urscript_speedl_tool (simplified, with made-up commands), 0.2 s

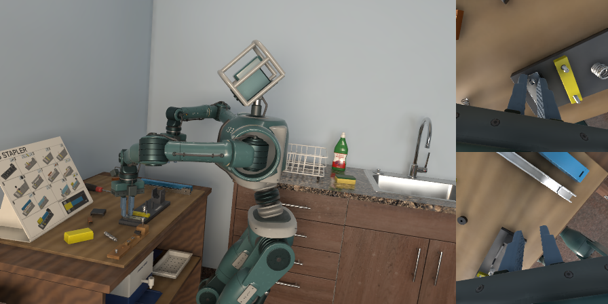R -221 394 1747, 0 100 0, 85 0 53, 25. L -330 528 1398, 0 100 1, 79 0 61, 16. Base. Camera 577, 2 19 98, 100 -9 0

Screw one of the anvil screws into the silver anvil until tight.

right: speedl(in_tool([0.000, 0.000, 0.000, 0.00, 0.00, 0.00]), a=5)
right: rq_move(198)
left: speedl(in_tool([-0.001, -0.002, 0.001, 0.01, 0.00, -2.00]), a=5)
left: rq_move(219)
set_base([0.000, 0.000, 0.00])
